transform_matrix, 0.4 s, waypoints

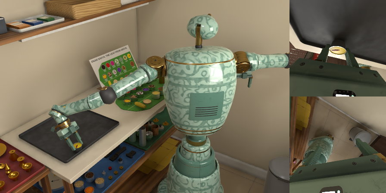R 339 -389 92, 0 0 -100, 0 -100 0, 110. L -121 697 31, -28 -41 -87, 83 -55 -1, 49. Base. Camera -1391 404 994, 88 -6 -47, -8 -100 -3
right matrix: 1.000 0.000 -0.004 0.339 0.000 -1.000 0.001 -0.389 -0.004 -0.001 -1.000 0.092; gripper: 0.110
left matrix: 0.477 0.833 -0.279 -0.121 0.728 -0.553 -0.406 0.697 -0.493 -0.009 -0.870 0.031; gripper: 0.049
base: 0.000 0.000 0.000

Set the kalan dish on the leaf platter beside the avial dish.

left matrix: 0.471 0.838 -0.275 -0.117 0.732 -0.546 -0.408 0.695 -0.492 -0.009 -0.871 0.068; gripper: 0.039
